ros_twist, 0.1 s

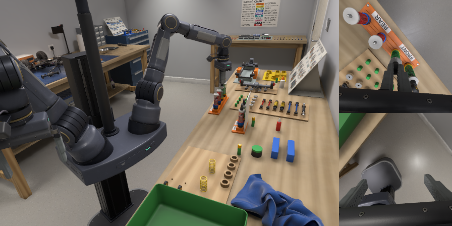R 309 -378 255, 0 1 -100, -39 -92 -1, 110. L 195 639 141, 0 0 -100, -89 46 0, 7. Base. Camera 854 -449 589, -64 62 -45, 72 69 -7

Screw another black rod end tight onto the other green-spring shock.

right_twist: {linear: {x: 0.000, y: 0.000, z: 0.000}, angular: {x: 0.00, y: 0.00, z: 0.00}}
right_gripper: {position: 0.110}
left_twist: {linear: {x: 0.000, y: 0.000, z: 0.000}, angular: {x: 0.00, y: 0.00, z: 0.00}}
left_gripper: {position: 0.027}
cmd_vel: {linear: {x: 0.000, y: 0.000}, angular: {z: 0.00}}
